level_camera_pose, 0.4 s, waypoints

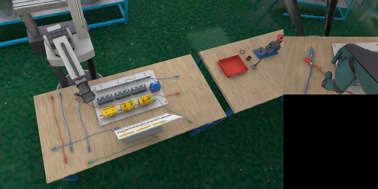R -325 1386 610, -38 91 -17, 19 25 95, 9, tips 18 28 104, 18 68 105, 6 36 86, -9 31 78, -18 32 70. Base. Camera 2276, 8 90 43, 100 -9 0
R419847402462591483519525595009t500500500i500500500m500500500r500500500l500500500 B500500500

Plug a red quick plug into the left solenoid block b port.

R407858407468595506523501597009t499499500r500500499
